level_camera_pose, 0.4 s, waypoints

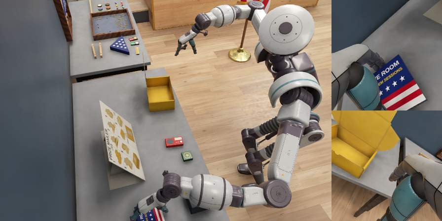R 118 1097 1607, 0 100 0, -99 0 -14, 83, tips 21 -14 152, 22 124 154, 8 54 93. L -103 1279 515, 3 99 -12, 95 1 30, 119, tips 22 24 146, 29 -135 151, 6 -134 152. Base. Camera 1303, -1 72 69, 100 2 0
R529774652500600500401500486083t500500500i500500500m500500500 L474820379503599488595501530119t500500500i500500500m500500500 B500500500

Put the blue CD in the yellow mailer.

Rt500501500i500505498m500500501 L474820379503599488595501530111t500489506i500504502m500514502
